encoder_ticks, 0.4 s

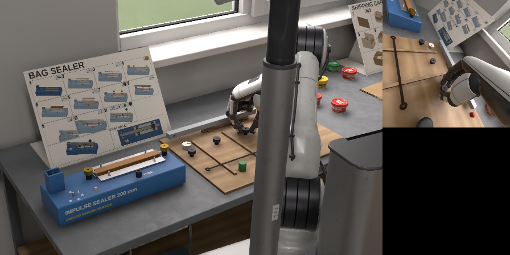R joints 34 38 80 20 76 -125, 652 -237 36, 0 0 -100, 64 77 0, 18, tips 21 46 176, 34 85 178, 8 86 178, -14 57 94, -31 56 84. Torso joints 388. Base. Camera -729 631 887, 80 -39 -47, -43 -90 1
2436,2478,2958,2276,2916,629,18,21,46,176,34,85,178,8,86,178,-14,57,94,-31,56,84,388,0,0,2048

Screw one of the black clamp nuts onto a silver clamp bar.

2436,2478,2958,2276,2916,629,1,22,54,175,33,81,177,8,82,177,-14,58,92,-30,56,82,388,0,0,2048
